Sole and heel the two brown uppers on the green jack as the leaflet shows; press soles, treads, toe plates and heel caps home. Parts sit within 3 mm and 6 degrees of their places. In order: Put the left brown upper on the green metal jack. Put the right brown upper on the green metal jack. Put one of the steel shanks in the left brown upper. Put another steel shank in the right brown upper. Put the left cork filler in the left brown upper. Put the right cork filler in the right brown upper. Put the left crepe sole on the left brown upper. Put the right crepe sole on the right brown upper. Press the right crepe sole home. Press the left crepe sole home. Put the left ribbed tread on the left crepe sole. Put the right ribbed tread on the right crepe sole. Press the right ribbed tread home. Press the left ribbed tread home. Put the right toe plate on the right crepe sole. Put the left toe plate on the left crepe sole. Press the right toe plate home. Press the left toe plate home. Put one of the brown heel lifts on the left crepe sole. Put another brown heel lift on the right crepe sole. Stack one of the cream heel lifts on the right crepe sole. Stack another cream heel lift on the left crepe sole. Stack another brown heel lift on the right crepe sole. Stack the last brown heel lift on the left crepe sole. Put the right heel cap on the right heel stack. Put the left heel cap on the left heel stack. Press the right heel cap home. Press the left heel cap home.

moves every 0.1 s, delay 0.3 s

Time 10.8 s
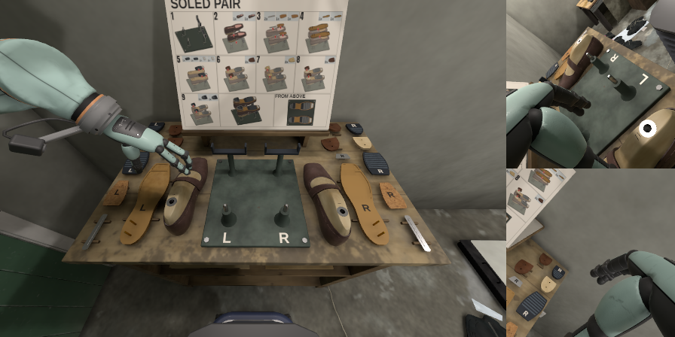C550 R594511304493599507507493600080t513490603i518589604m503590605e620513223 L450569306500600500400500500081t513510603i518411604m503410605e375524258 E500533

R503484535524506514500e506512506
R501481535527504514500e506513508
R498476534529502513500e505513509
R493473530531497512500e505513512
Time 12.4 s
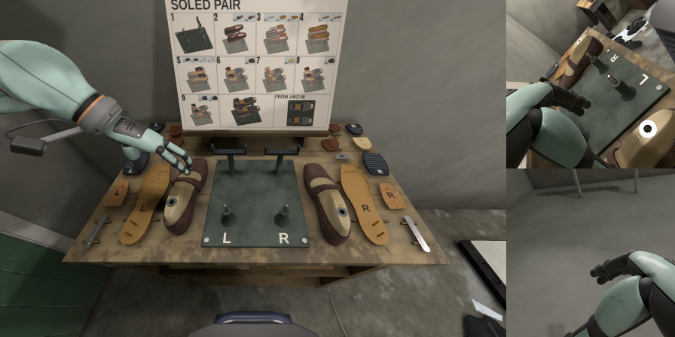C550 R562495335420521556491403524080t513490603i518589604m503590605e625530241 L450569306500600500400500500081t513510603i518411604m503410605e375524258 E500533

R484549479496479479500e494499515
R490543481496482481500e494499514
R495535484496486484500e495500512
R498526488496489487500e496500509
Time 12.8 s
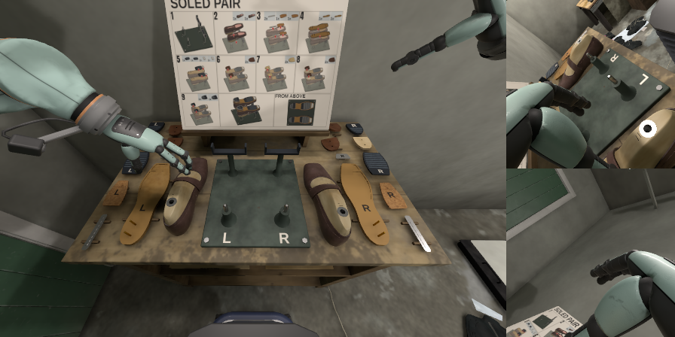C550 R549519325416547526454412510080t513490603i518589604m503590605e623530247 L450569306500600500400500500081t513510603i518411604m503410605e375523257 E500533

R499517491496492490500
R500509494498496494500
R500502497
hold
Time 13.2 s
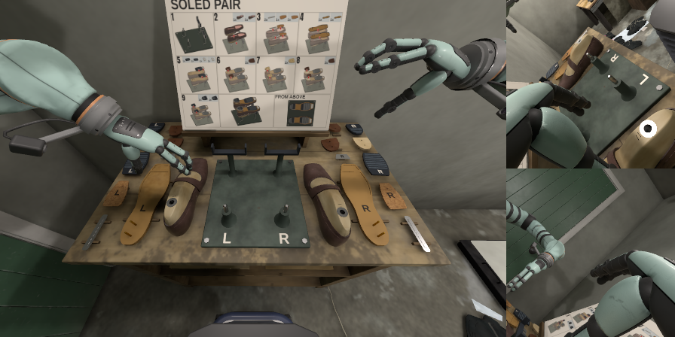C550 R546536318426567505433426502080t513490603i518589604m503590605e622530251 L450569306500600500400500500081t513510603i518411604m503410605e375523257 E500533

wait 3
R499498498
R499497498
hold
hold
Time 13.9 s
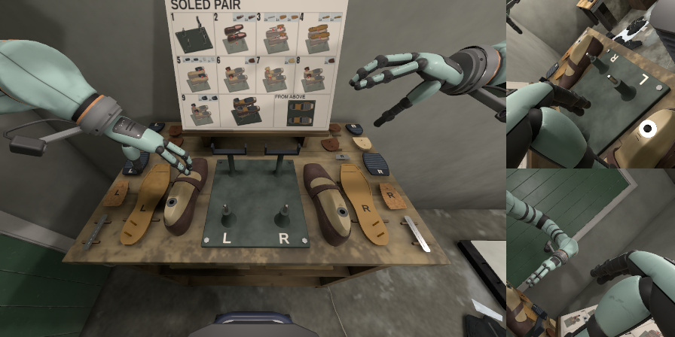C550 R546539317429571501429429501080t513490603i518589604m503590605e621530252 L450569306500600500400500500081t513510603i518411604m503410605e375523257 E500533

hold
L500506502
L500514506
L501523510500501500500
L501530512
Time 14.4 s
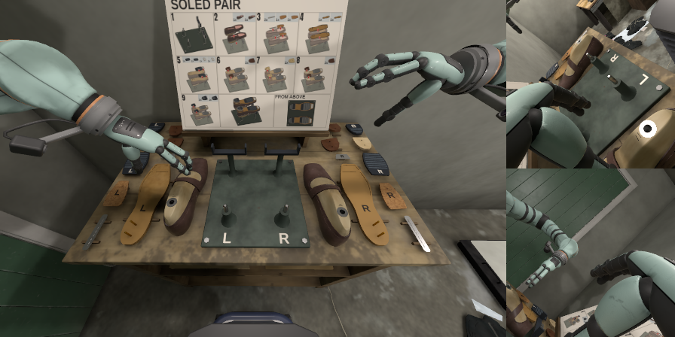C550 R546539316429571501429429501080t513490603i518589604m503590605e621530251 L450569306500600500400500500081t513510603i518411604m503410605e375523258 E500533

L500534509
L500533504
L500529501
L499524499
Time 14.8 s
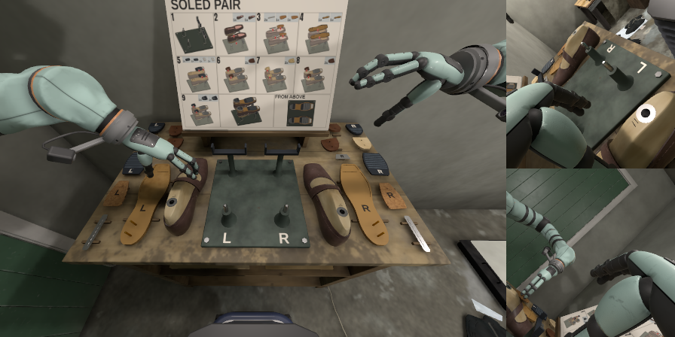C550 R546539316429571501429429501080t513490603i518589604m503590605e621530251 L451579311500600499400500501081t513510603i518411604m503410605e377527262 E500533

L500519498
L500514499
L500508499
hold
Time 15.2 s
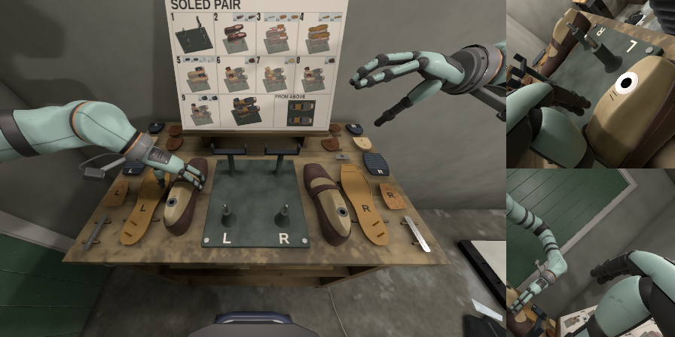C550 R546539316429571501429429501080t513490603i518589604m503590605e621530251 L451593312500600500400500501081t513510603i518411604m503410605e377532265 E500533

hold
hold
hold
L499498499
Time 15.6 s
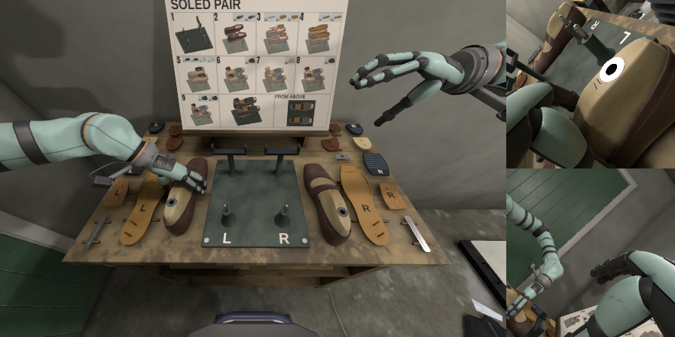C550 R546539316429571501429429501080t513490603i518589604m503590605e621530251 L451597312500600500400500501081t513510603i518411604m503410605e377534266 E500533

L499497498
hold
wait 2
Lt500495501i500505501m500505500
hold
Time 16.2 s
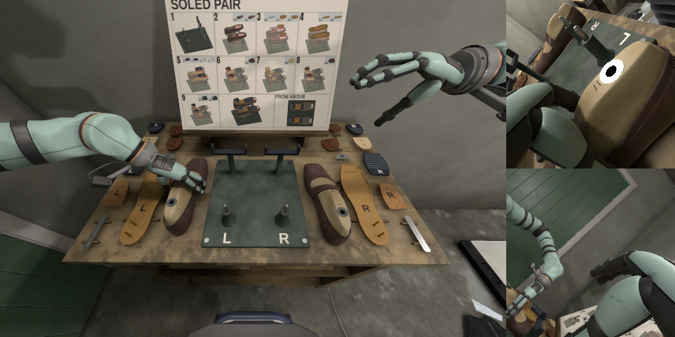C550 R546539316429571501429429501080t513490603i518589604m503590605e621530251 L451597312500600500400500501081t513510603i518411604m503410605e377533265 E500533

L500498499t500496501i500505501m500505500
Lt500494500i500505500m500505500
Lt500494500i500505500m500505500
Li500504500m500505500
Lt500495500i500504500m500505500
Lt500495500i500504500m500505500
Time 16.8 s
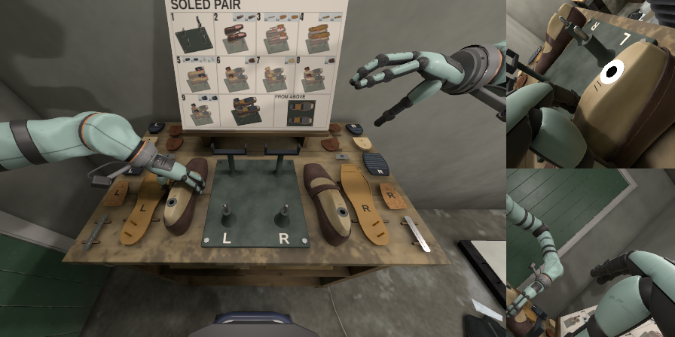C550 R546539316429571501429429501080t513490603i518589604m503590605e621530251 L451597312500600500400500501076t513505605i518417606m503416605e377533265 E500533

Lt500494500i500504500m500505500
Lt500495500i500504500m500505500
Lt500495500i500504500m499500500
Lt499500500i500504500
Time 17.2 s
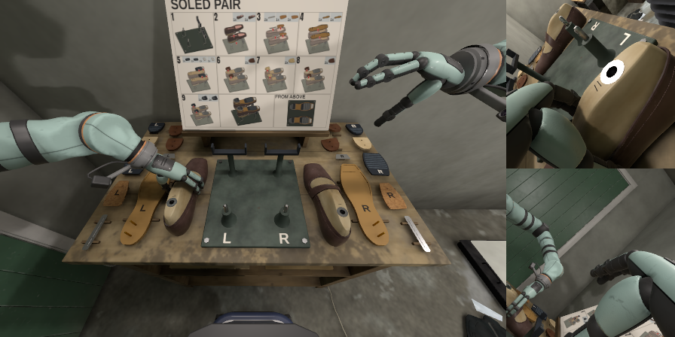C550 R546539316429571501429429501080t513490603i518589604m503590605e621530251 L451597312500600500400500501063t513498604i518423605m504422605e377533265 E500533

Li501500500m500499500
Lt501485500i500509500m501506500
Lt502468495i499519498m501511499
Lt504457488i499527495m500516497
hold
Lt504460487i499528494m500517497
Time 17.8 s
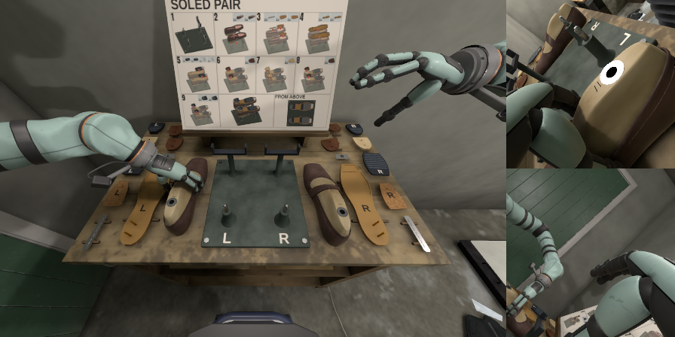C550 R546539316429571501429429501080t513490603i518589604m503590605e621530251 L451597312500600500400500501055t513494605i518428606m504424605e377533265 E500533

hold
Li499528494
Lt503463488
R498497498500500502500 L500494499
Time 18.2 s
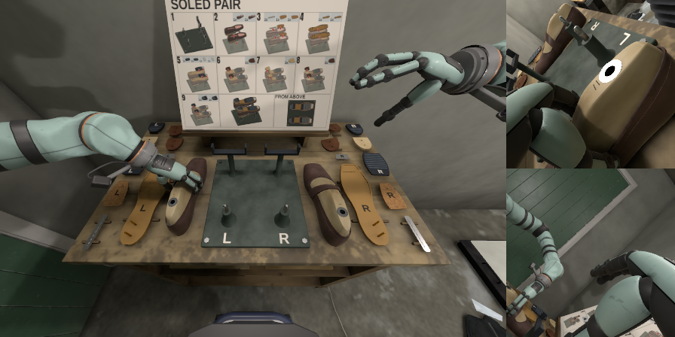C550 R546539316429571501429429501080t513490603i518589604m503590605e621530251 L451597312500600500400500501047t513488604i517430605m503427605e377533265 E500533

R495495499500500505500 L500485499
R490492500500500509500 L500475498
R486488500500500513500 L500466497
R483486501500500516500 L500459496
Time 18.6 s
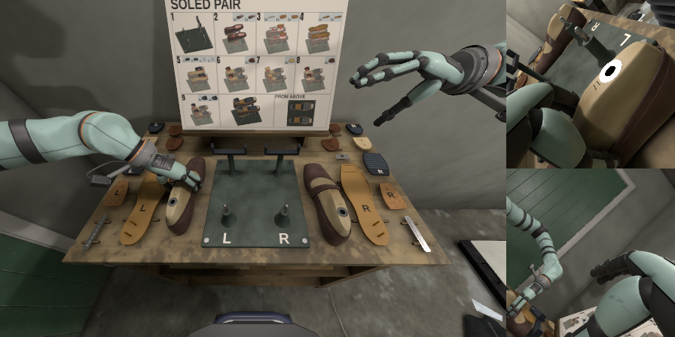C550 R545538316428569501431428501080t513490603i518589604m503590605e621530251 L451596312500600500400500501046t514488605i517431605m503428605e377533265 E500533

R481486501500500518500 L500452494
R480486502500500519500 L501448494500500499500
R481485502501500519500 L503447495500500496500
R480487501501500519500e493515517 L505452499500500492500
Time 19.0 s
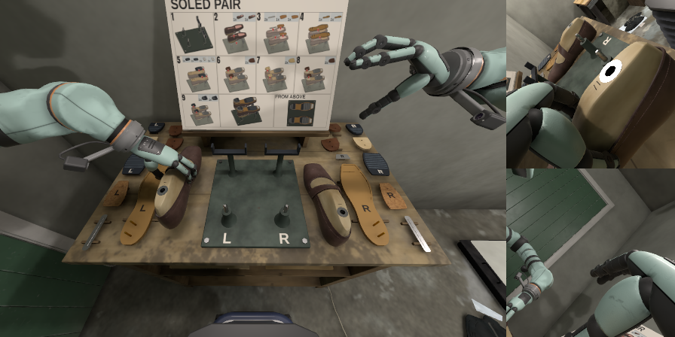C550 R539533317415553501447415501080t513490603i518589604m503590605e621532254 L451581311500600500400500501046t514488605i517431605m503428605e376529262 E500533

R479489500500500519500 L509462504500500487500e501497500
R478491500500500518500 L511470507500501483500e502501504
R479494499500501517500 L511474508500500482500t502463487e501504504
R483496498500500514500 L511476507500500482500e500506504
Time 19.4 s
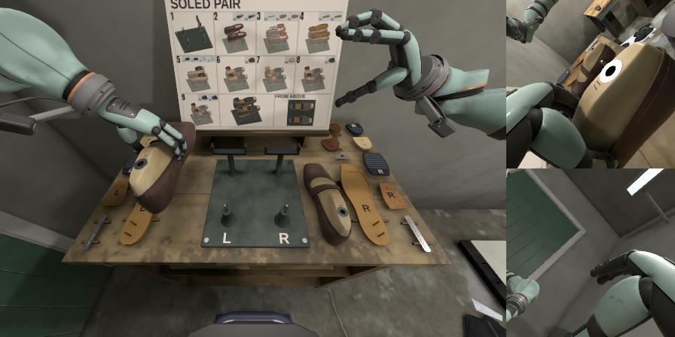C550 R529527318404527501473404500080t513490603i518589604m503590605e619538260 L453560310509600500400509501046t514488605i517431605m503428605e376524259 E500533

R488497498500500510500 L512476507500500482500e501507506
R493497498500500507500 L512475507500500482500e502508508
L512476507500500482500e503508509
L512476508500500481500
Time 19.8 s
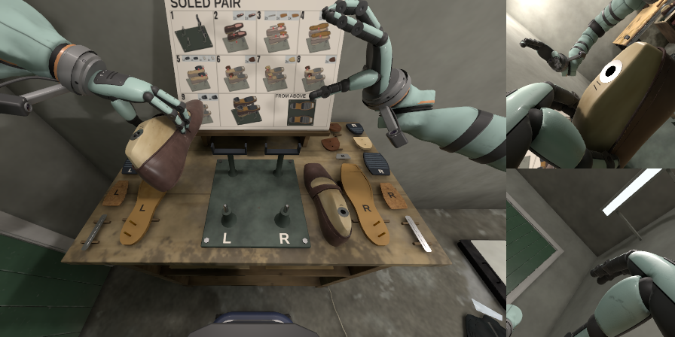C550 R521524319400504501496400500080t513490603i518589604m503590605e615546267 L459549313535594500406535502046t513488605i517431605m503429605e376525260 E500533

L513476507500500482500
L513479506500500482500
L515482503500500482500
L516486501500499482500
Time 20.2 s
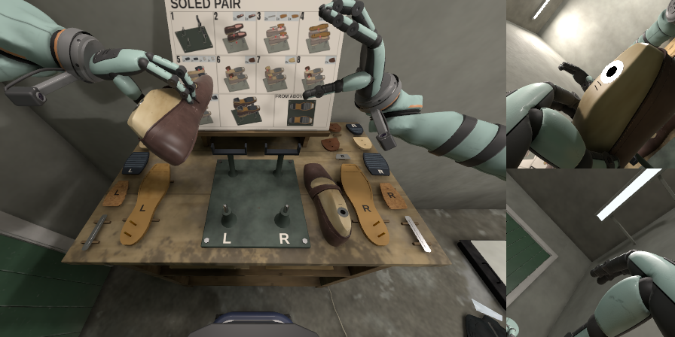C550 R520524319400500501500400500080t513490603i518589604m503590605e614549268 L465539317559581499419559501046t513489604i517432605m503429605e377528262 E500533

L518489500500500482500t502461487i501525494m501513498
L519492499500500482500
L520493498500500482500
L520493498500500482500
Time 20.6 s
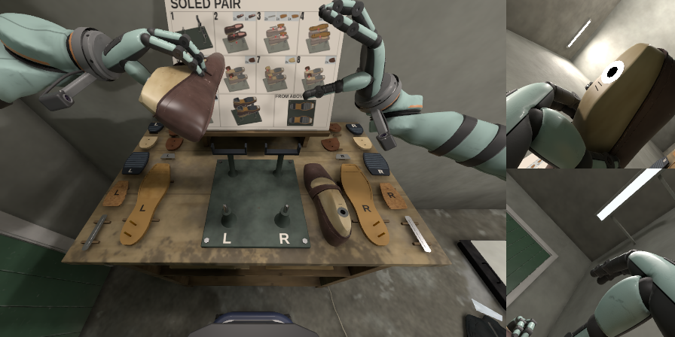C550 R520524319400500501500400501080t513490603i518589604m503590605e614549268 L472532319579562499438579501046t513489604i517432605m503429605e378533266 E500533

L520492498500500482500
L520492498500500482500
L520492497500500482500
L519493497500500482500
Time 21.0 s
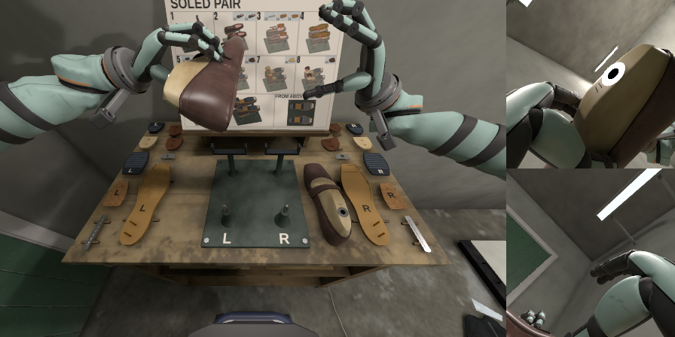C550 R520524319400500501500400501080t513490603i518589604m503590605e614549268 L482529319592539499461592500046t511489604i519433606m504429606e381544272 E500533

L518493498500500483500
L515494499500500487500t505461487i498524494m499514497
L510495498500500490500
L506496497500500494500
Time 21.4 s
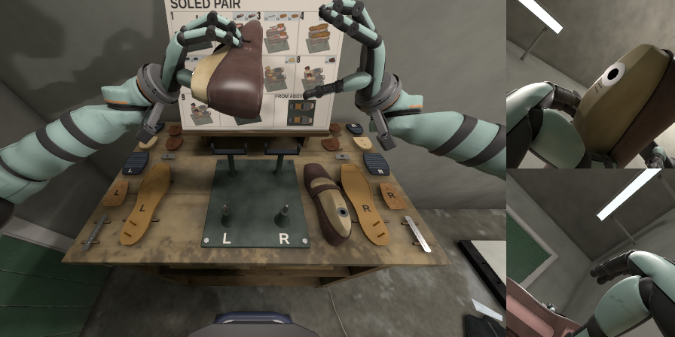C550 R520524319400500501500400501080t513490603i518589604m503590605e614549268 L490525319599513498487599500046t511489604i519433606m504429606e388560278 E500533

hold
L500498498t506461487m500513497
hold
hold
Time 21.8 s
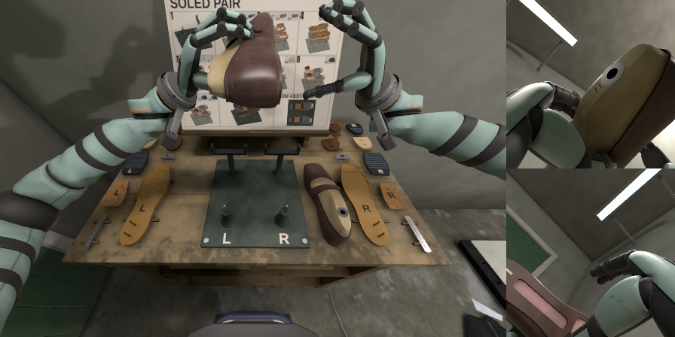C550 R520524319400500501500400501080t513490603i518589604m503590605e614549268 L494524319600500498500600500046t511489604i518432605m503429605e395570281 E500533

R491499499501500500500
R483499499502500500500
R477499499502500500500
R475498500
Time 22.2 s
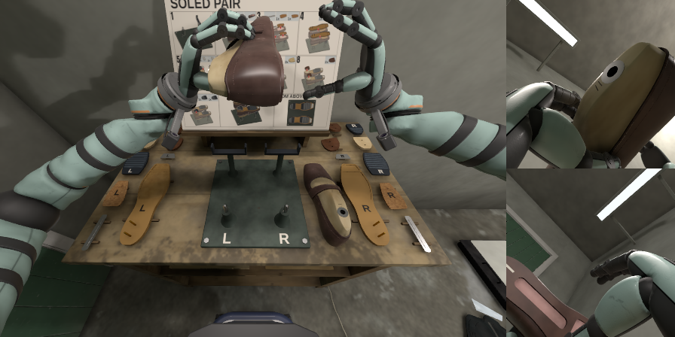C550 R519524319400500501500400500080t513490603i518589604m503590605e614549268 L494524319600500498500600500046t514490605i518432605m503429605e395571281 E500533

R476498499501500500500
R479499499
R482498498
R485498498
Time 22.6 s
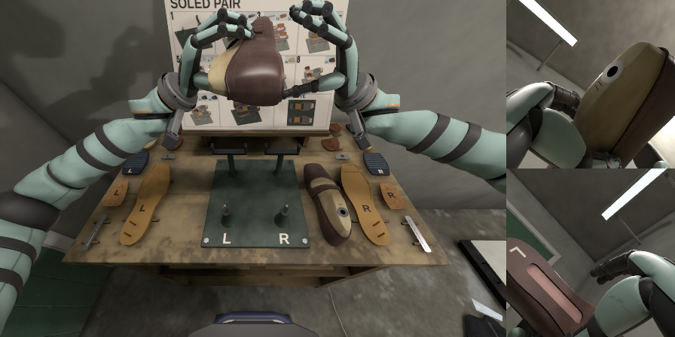C550 R510524319400500501500400498080t513490603i518589604m503590605e609552274 L494524319600501498499600500046t514490605i518432605m503429605e396571281 E500533

R491498498
hold
hold
hold
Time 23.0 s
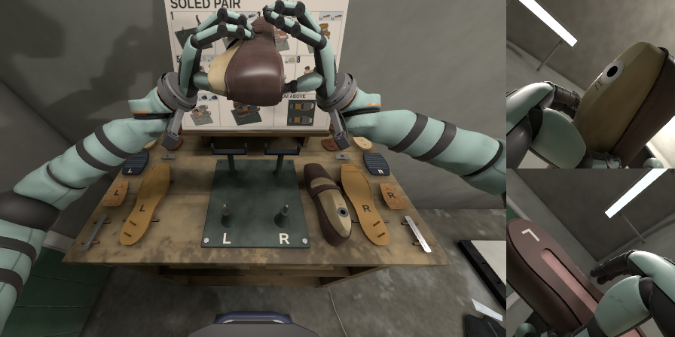C550 R502524319400500501500400498080t513490603i518589604m503590605e604554278 L494524319600501498499600500046t514490605i518432605m503429605e396570281 E500533

hold
Rt500502501i500498501m500497500
Rt500505501i500495501m500495500
Rm500495500
Rt500506500i500494500m500495500
Rt500506500i500495500m500495500
Rt500506500i500495500m500495500
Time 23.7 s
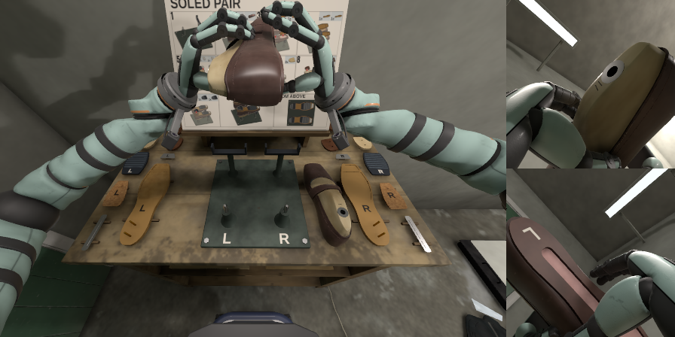C550 R502524319400500501500400498080t513492604i518587605m503587605e603554279 L494524319600501498499600500046t514490605i518432605m503429605e396570281 E500533

Rt500506500i500495500m500495500
Rt500506500i500495500m500495500
Rt500506500i500495500m500495500
Rt500506500i500495500m500495500
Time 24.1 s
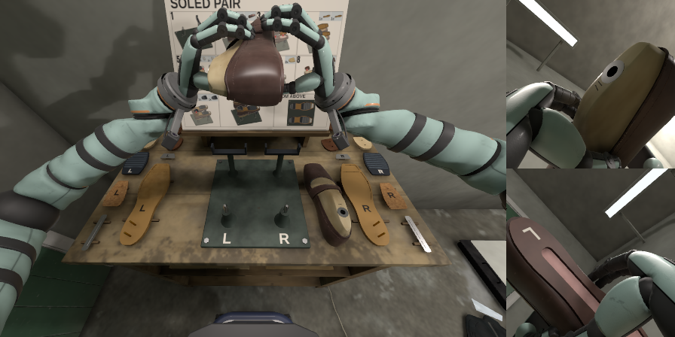C550 R502524319400500501500400498069t513499604i518580605m504581605e603554279 L494524319600501498499600500046t514490605i518432605m503429605e396570281 E500533

Rt500506500i500495500m500495500
Rt500505500i500495500m500495500
Rt499500500i500495500m499500500
Rt500508500i500495500m500498500
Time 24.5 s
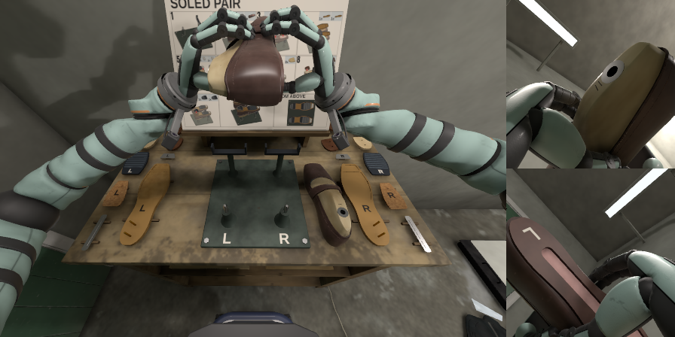C550 R502524319400500501500400498056t513506604i518574605m504575605e603554279 L494524319600501498499600500046t514490605i518432605m503429605e396570281 E500533

Rt501524497i500486499m500492499
Rt503539490i499477496m501487498
Rt503541487i499474494m500486497
Rt503541487i499472494m500484497
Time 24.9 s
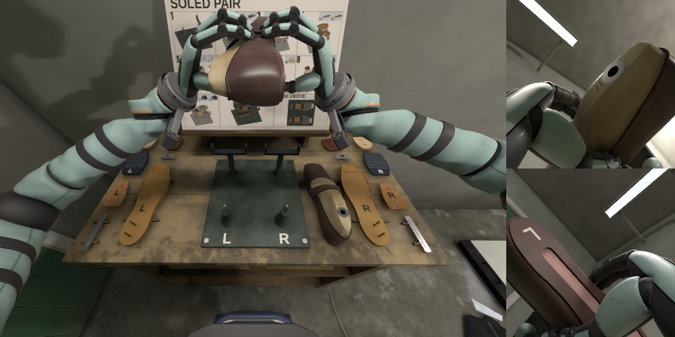C550 R502524319400500501500400498052t513507604i518571605m503574605e603554279 L494524319600501498499600500046t514490605i518433605m503429605e396571281 E500533

Rt503540486i500472493
Rm501484497 Lt502461487m501511498
hold
Lt502470492i499518496m501509498
Lt501489499i499506500m500503500
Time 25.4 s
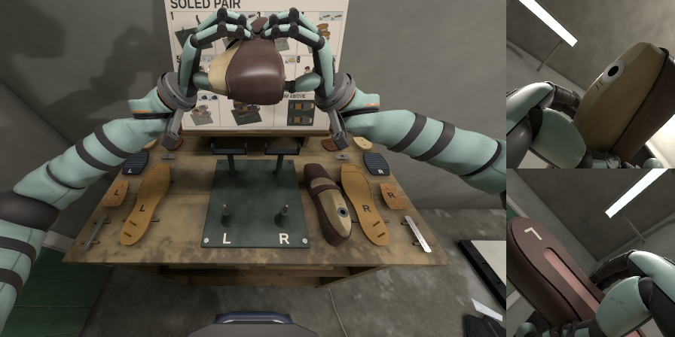C550 R502524319400500501500400498047t513511605i517569605m503572605e603554279 L494524319600500498500600500045t514489604i518433605m503430605e396570281 E500533

Lt501501500i500499500m499500500
Lt501501500i500498500m499499500
Lt501501500i500498500m500498500
Lt501500500i500497500m500497500
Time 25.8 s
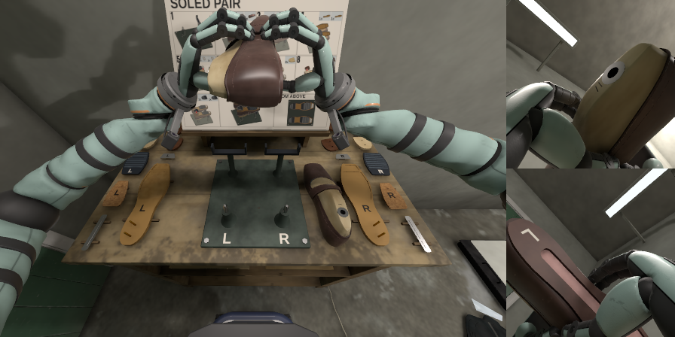C550 R502524319400500501500400498047t512510605i519569605m504572605e603554279 L494524319600500498499600500047t512490605i518433605m503430605e395570281 E500533

Rt505542486 Lt501504500i500495500m500494500
Lt501510499i500490500m500489500
Lt500515499i500486500m500485500
Lt500515498i500485499m500487500
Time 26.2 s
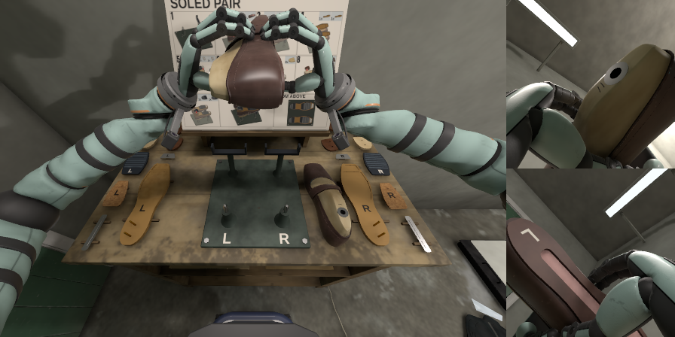C550 R502524319400500501500400498048t512509605i519568605m504572605e603554279 L494524319600500498500600500053t513494604i518430605m503427605e396570281 E500533

hold
Lt500504500
hold
Lm501500500
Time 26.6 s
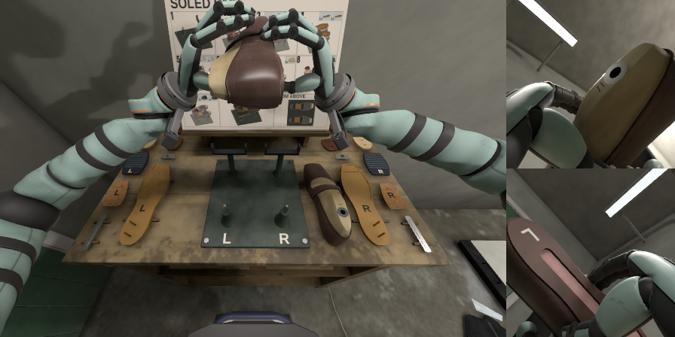C550 R502524319400500501500400498048t513509605i519568605m504571605e603554279 L494524319600500498500600500081t513509603i518414605m503412605e396570281 E500533

hold
hold
Lt500499500
hold
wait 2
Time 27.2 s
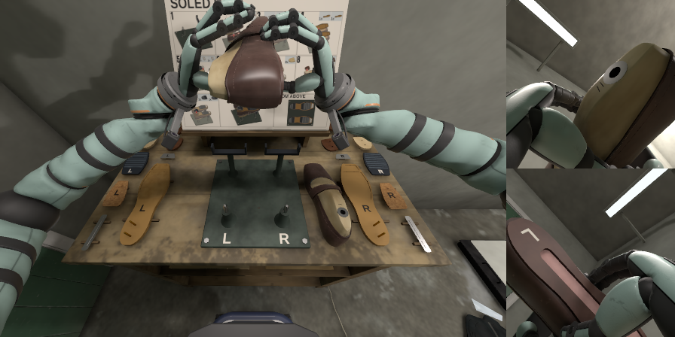C550 R502524319400500501500400498048t513509605i519568605m504571605e603554279 L494524319600500498500600500081t513511603i518411604m504410605e396570281 E500533

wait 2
L498499499
L491499498
L482498498
Rt505542486m499485497 L471498498
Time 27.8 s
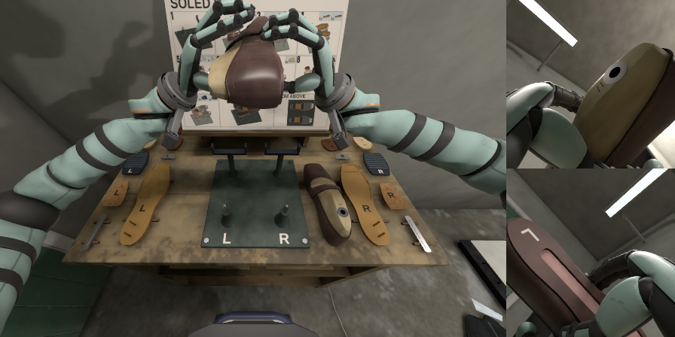C550 R502524319400500501500400498048t513509605i519568605m504571605e603554279 L494524319600500498500600500081t513510603i518411604m504410605e396570281 E500533

L462498499
L457498499e476489481
L455498499e476489479
R498500497500500497500 L453499499e478490478
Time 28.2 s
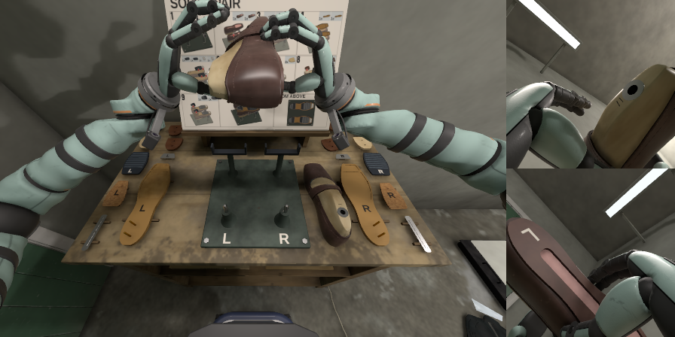C550 R502524319400500501500400498048t514509605i519568605m504571605e603554279 L485524319600501499499600500081t513510603i518411604m504410605e390569278 E500533

R497502496500500493500 L451498499e480490478
R495504495500500489500 L452498499e483489479
R493506494500500486500 L457498499
R492508493500500484500 L467498499
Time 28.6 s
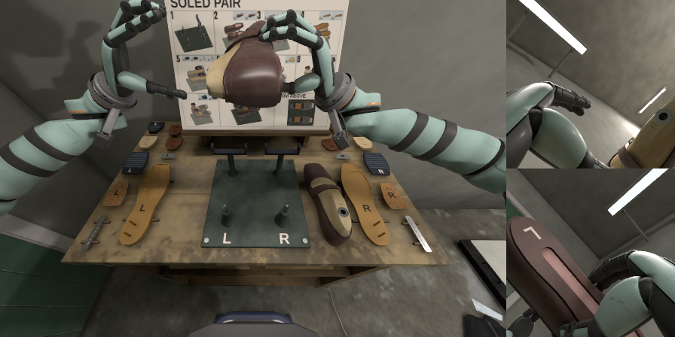C550 R501525319400504501496400498048t515509605i519568605m503571605e604553278 L464524319600501499499600500081t513510603i518411604m504410605e379564268 E500533

R492509493500501482500 L478499499
R492509494500501482500 L490499499
R491509493500500482500
R491509493500500482500t501543485m501486497
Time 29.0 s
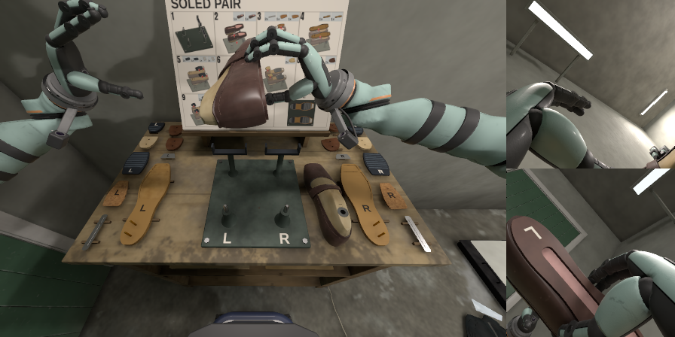C550 R498530317403526501474403498048t515509605i519568605m503571605e605545278 L447524320600501499499600500081t513510603i518411604m504410605e372560259 E500533

R491509493500500482500
R491508493500500482500
R490508492500500482500 L500498498
R490509492500501481500
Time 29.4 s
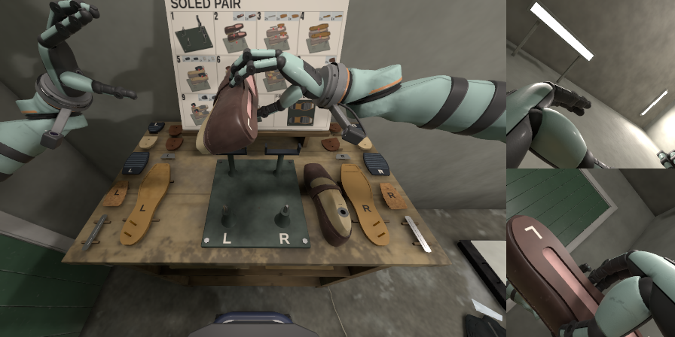C550 R494536315414551501449414499048t515509605i519568605m504571605e604532276 L446524320600500498500600500081t513510603i518411604m504410605e372559258 E500533

R490509493500501481500
R490508493500500482500
R490509493500500482500
R490510493500500482500
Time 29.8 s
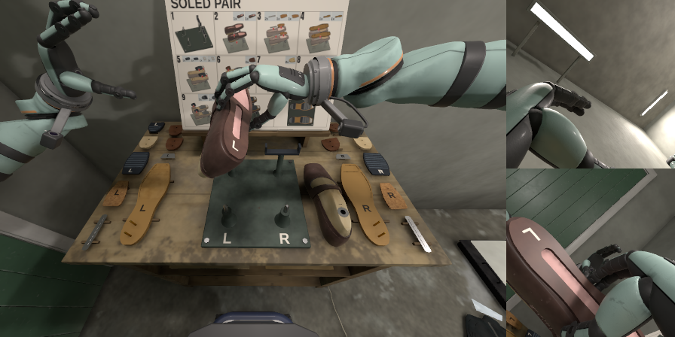C550 R490542312432574501426432500048t513509605i519568605m504571605e599518275 L446524320600500498500600500081t513510603i518411604m504410605e372559258 E500533

R491510494500500482500 L501498498
R492511494500500482500
R493511495500501482500
R495512496501501482500
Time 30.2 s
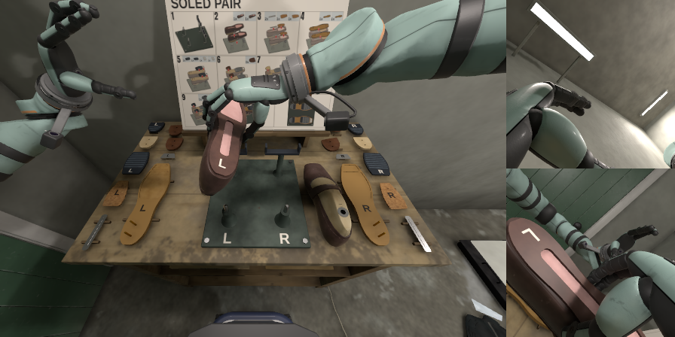C550 R486549310455589500411455500048t513509605i519568605m504571605e587503274 L446524320600500498500600500081t513510603i518411604m504410605e372559258 E500533

R496513497501500482500
R496513497500500483500e466490499
R497512498500501485500e474497502
R500513498500500491500e486504506
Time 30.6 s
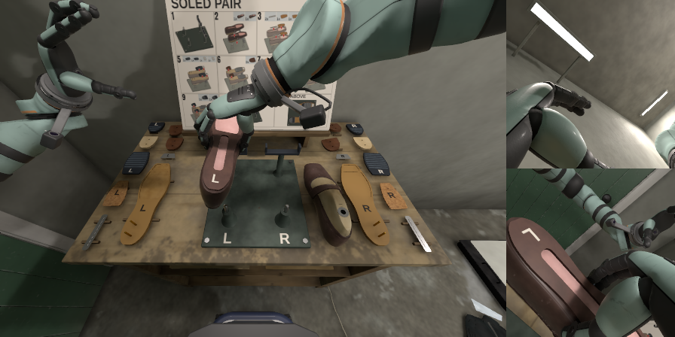C550 R484556309482598501402481501048t513509605i519568605m504571605e572491271 L446524320600500498500600500081t513510603i518411604m504410605e372559258 E500533

R501513498500500496500t505542485i498474493e496509510
R501506498
R501500498
hold
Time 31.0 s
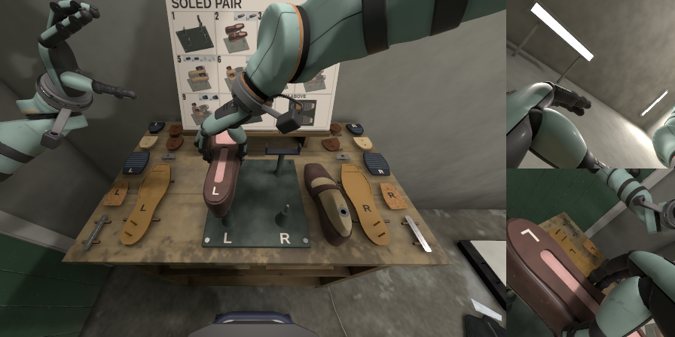C550 R483563308500600500400500501048t513509605i519568605m504571605e561489271 L446524320600500498500600500081t513510603i518411604m504410605e372559258 E500533

hold
hold
hold
R502496499 L502498498
